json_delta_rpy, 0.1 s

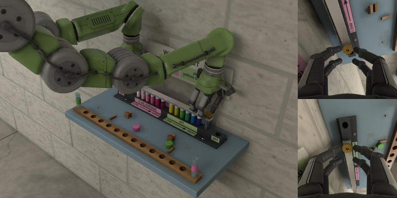R 633 -344 96, 1 11 -99, -99 12 0, 28, tips 18 -22 147, 18 22 147, -18 22 146, -18 -22 147. L 637 -6 96, 3 7 -100, -95 33 -1, 29, tips 18 22 146, 18 -22 146, -18 -21 146, -18 21 146. Base. Camera -230 -861 770, 63 56 -54, 66 -75 1

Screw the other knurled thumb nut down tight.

{"right": {"position": {"x": -3.3, "y": -0.7, "z": 0.0}, "rotation": {"roll": -0.8, "pitch": -0.5, "yaw": 11.8}}, "left": {"position": {"x": -2.9, "y": 0.0, "z": -0.6}, "rotation": {"roll": -1.6, "pitch": 0.2, "yaw": 10.0}}}
